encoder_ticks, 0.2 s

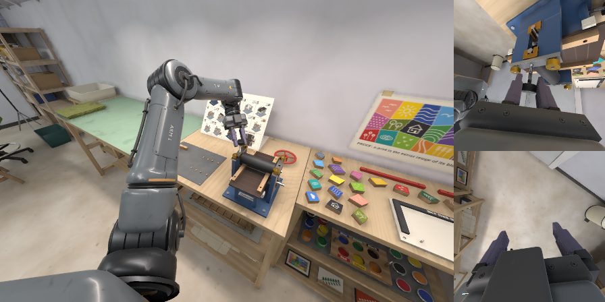R joints -18 139 35 110 -79 45 138, 420 -330 260, 0 0 -100, 0 -100 0, 94. L joints -6 132 -42 73 -46 98 6, 296 637 229, 14 -69 -71, 98 20 0, 30. Torso joints 557. Base. Head 83 36. Camera 171 87 601, 10 80 -59, 99 -12 0
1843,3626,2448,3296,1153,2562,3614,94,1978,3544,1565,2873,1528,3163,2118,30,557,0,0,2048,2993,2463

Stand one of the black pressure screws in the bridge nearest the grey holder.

1843,3626,2448,3297,1154,2561,3614,94,1977,3544,1564,2873,1528,3168,2119,44,557,0,0,2048,2992,2463
